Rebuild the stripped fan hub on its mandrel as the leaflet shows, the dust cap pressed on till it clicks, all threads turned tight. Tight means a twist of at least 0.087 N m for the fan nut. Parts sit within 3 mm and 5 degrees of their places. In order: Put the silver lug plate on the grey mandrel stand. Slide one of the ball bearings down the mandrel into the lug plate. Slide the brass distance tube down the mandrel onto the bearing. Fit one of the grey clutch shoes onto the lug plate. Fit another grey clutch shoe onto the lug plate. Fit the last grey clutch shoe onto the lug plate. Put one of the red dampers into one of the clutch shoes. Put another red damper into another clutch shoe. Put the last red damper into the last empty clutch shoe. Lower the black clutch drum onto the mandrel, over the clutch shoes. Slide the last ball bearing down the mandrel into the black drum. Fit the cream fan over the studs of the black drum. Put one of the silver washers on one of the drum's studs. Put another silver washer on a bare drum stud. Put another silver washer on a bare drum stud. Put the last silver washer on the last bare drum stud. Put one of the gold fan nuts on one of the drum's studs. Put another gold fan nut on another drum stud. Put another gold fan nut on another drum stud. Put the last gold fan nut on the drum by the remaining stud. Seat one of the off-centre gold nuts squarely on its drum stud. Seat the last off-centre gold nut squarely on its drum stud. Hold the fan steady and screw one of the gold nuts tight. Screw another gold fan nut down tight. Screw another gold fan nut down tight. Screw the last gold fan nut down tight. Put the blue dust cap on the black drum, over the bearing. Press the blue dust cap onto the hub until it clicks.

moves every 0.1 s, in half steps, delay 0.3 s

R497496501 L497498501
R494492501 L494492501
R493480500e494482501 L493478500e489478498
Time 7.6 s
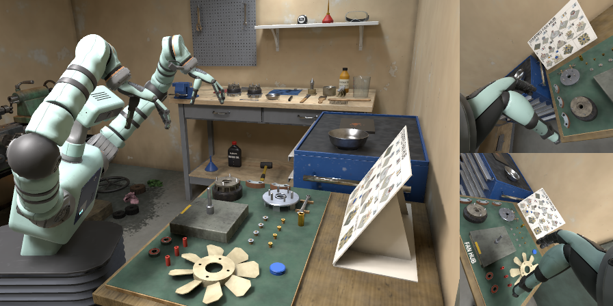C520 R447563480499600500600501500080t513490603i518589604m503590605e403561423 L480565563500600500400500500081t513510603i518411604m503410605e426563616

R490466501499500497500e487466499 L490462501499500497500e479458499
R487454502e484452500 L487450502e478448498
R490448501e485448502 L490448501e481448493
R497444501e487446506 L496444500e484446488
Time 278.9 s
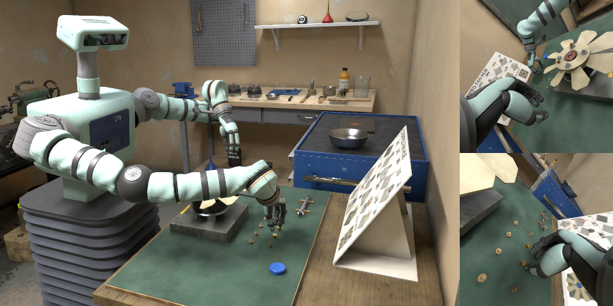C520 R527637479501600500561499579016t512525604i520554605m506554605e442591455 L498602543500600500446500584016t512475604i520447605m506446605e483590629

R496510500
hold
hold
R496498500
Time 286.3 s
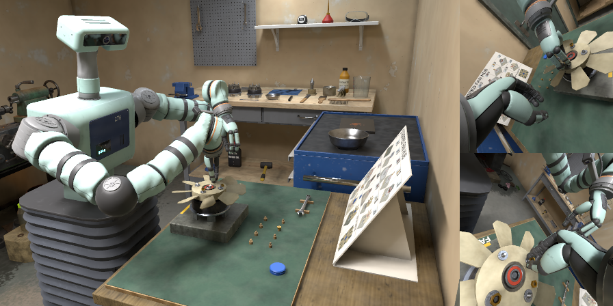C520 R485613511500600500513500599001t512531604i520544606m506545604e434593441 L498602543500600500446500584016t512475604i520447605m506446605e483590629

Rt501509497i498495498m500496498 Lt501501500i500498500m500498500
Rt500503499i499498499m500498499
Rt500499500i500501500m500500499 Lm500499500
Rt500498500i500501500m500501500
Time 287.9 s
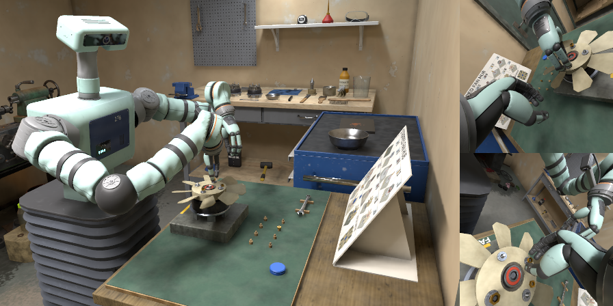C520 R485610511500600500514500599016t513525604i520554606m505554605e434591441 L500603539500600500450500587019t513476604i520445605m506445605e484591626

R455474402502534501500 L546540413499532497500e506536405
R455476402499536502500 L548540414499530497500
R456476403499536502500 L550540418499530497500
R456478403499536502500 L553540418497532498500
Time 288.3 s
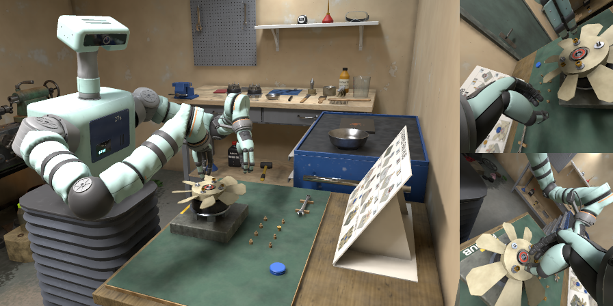C520 R478603494501600500534499594016t512525605i520554606m505554605e425587428 L511612522499600500471499596019t513476604i520445605m506445605e487600610

R459482407499534502500 L550542418497532498500
R467502428499528502500 L549544420499530497500
R478520456499518502500 L546548425499528497500
R489518479500508500500 L529552450498518496500
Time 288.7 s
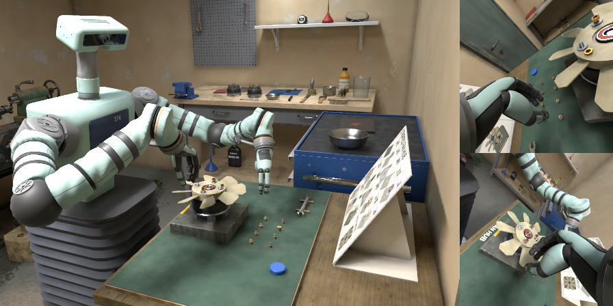C520 R469599473501600500559500581016t512525605i520554606m505554605e405582414 L523622503498600500495500600019t513476604i520445605m506445605e488602588

R496506495 L511550478499508494500
L505530496
L501510503
hold
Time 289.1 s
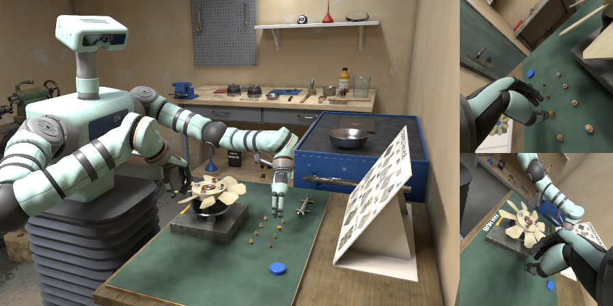C520 R465602463501600500568499574016t512525605i520554606m505554605e392581410 L531634489499600500512500599019t513476604i520445605m506445605e486595565

hold
hold
R499498502
hold
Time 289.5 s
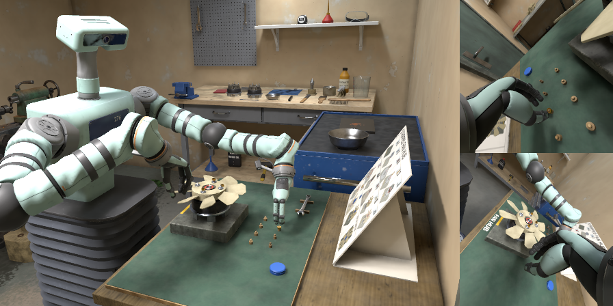C520 R465602464500600500568500574016t512525605i520554606m505554605e392581410 L531637489500600500513500599019t513476604i520445605m506445605e485595563

R500498507 L498496508
hold
hold
hold
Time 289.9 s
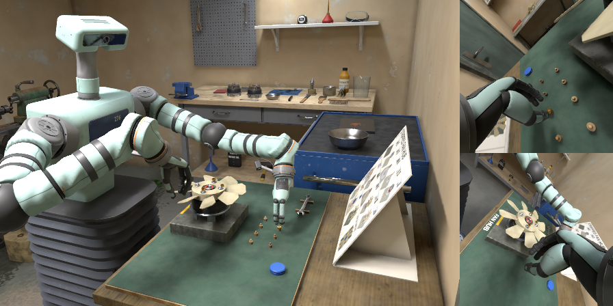C520 R465602463500600500568500574016t512525605i520554606m505554605e392582410 L531637489500600500513500599019t513476604i520445605m506445605e485595563

hold
L498518503
L497536505499502502500
L497532505
L498520503500500500500
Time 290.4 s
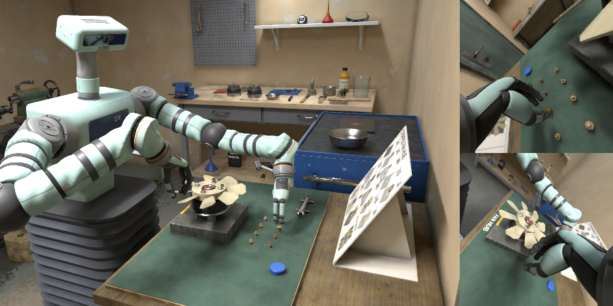C520 R465602464500600500568500574016t512525605i520554606m505554605e392582410 L531637489500600500513500599019t513476604i520445605m506445605e485595563

L496510502
hold
L497500505
hold
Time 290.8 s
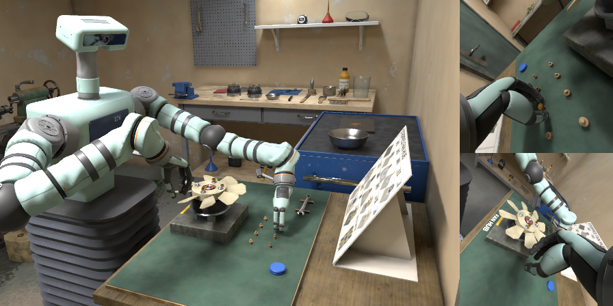C520 R465602464500600500568500574016t512525605i520554606m505554605e392582410 L532644490499600500513500599019t513476604i520445605m506445605e484596561

hold
L496496502m500499500
L496492502
hold
hold
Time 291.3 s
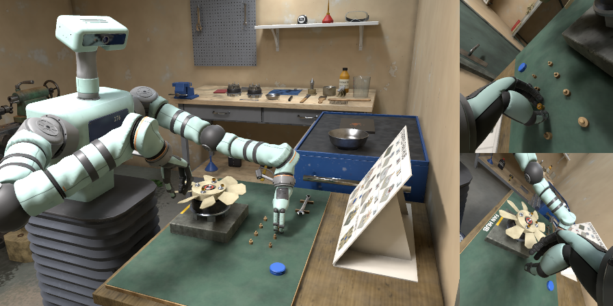C520 R465602464500600500568500574016t512525605i520554606m505554605e392582410 L531644490500600500513500599019t513476604i520445605m506445605e483596561

hold
Lm500501500
hold
L498494503
hold
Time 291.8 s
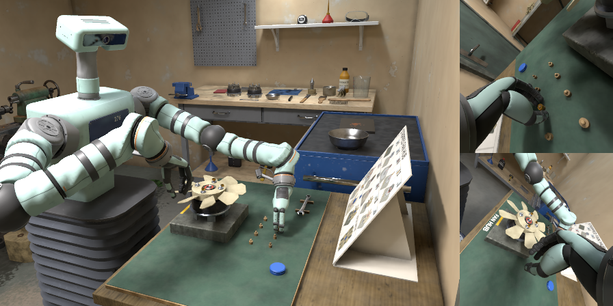C520 R465602464500600500568500574016t512525605i520554606m505554605e392582410 L531644489500600500513500599020t513476604i520445605m506444605e484597561

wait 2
Lt500495500i500505500m500505500
hold
Li500505500m500505500
Lt500496500i500506500m500505500
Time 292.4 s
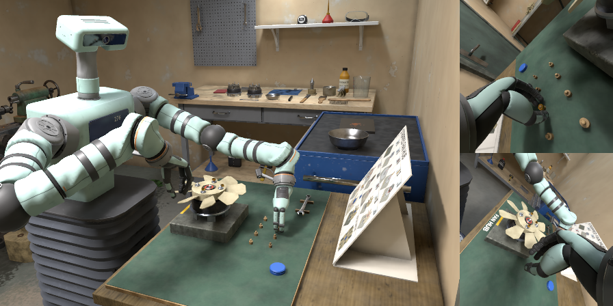C520 R465602464500600500568500574016t512525605i520554606m505554605e392582410 L532643489500600500513500599019t513476604i520445605m506445605e484596561

Lt500496500i500505500m500505500
Lt500496500i500506500m500505500
Lt500499500i499502500m500502500
Lt500494498i499503498m500502498
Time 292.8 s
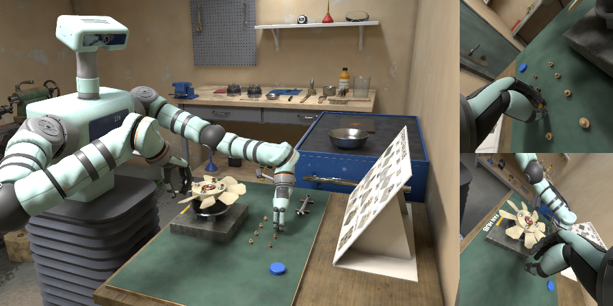C520 R465602464500600500568500574016t512525605i520554606m505554605e392582410 L532644489500600500513500599007t513471605i520451606m506452606e484596561

Lt501489496i498505498m499504497
Lt501486494i498506497m499506496
L495492504t501487495
L495488504i499507497m500506498
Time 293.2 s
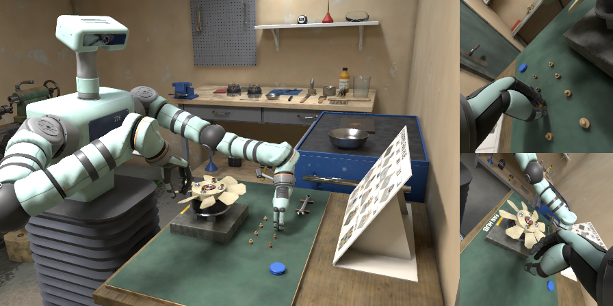C520 R465602464500600500568500574016t512525605i520554606m505554605e392582410 L532643489500600500513500599004t513470605i520454605m506454605e484596561

L496482502t500489496
L496472502m500505498
L498454503
L498428503
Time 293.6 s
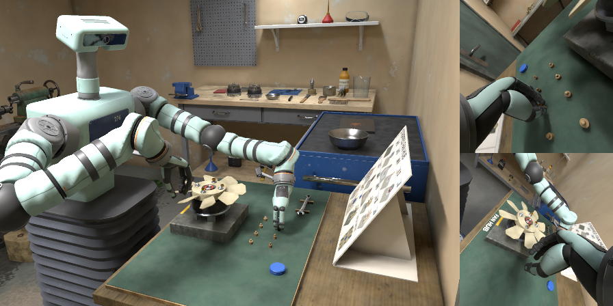C520 R465602464500600500568500574016t512525605i520554606m505554605e392582410 L531642489500600500513500599000t514467604i520454605m505455605e484597562

L492408505
L483400508500502500500
L468404513500508500500
L444418519500514500500
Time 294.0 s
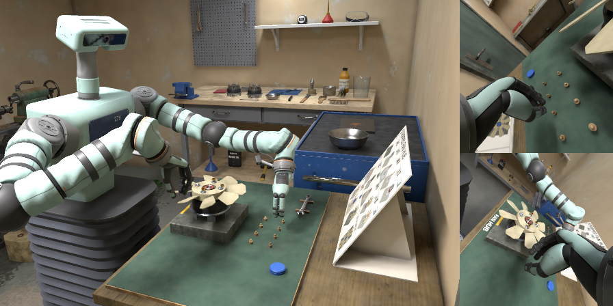C520 R465602464500600500568500574016t512525605i520554606m505554605e392582410 L531630489500600500513500599000t514467604i521454605m505455605e485594563

L421442526500520500500
L408466531501524503500
L401480531501526503500
L399486532501528503500
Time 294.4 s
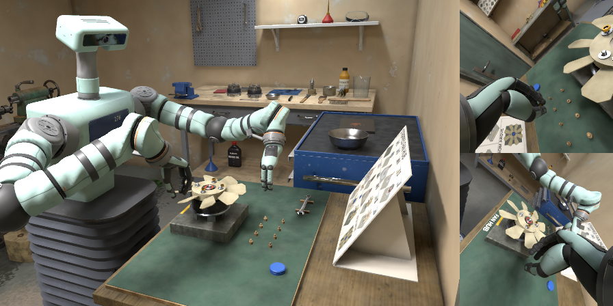C520 R465602464500600500568500574016t512525605i520554606m505554605e392582410 L522611492501600500521500598000t514467604i521454605m505455605e489591569

L399488532501528503500
L399488532500528504500
L399490532502526504500
L397492533502526504500
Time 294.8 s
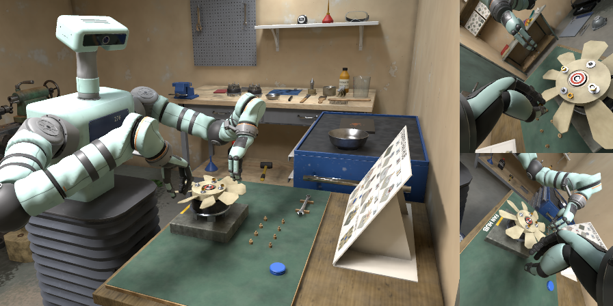C520 R465602464500600500568500574016t512525605i520554606m505554605e392582410 L500607498502600500539500592000t514467604i521454605m505455605e489597578

L415504528501524503500e494518510
L445526518501516503500
L470530510501508503500t499490496i497508497
L488516504501504503500
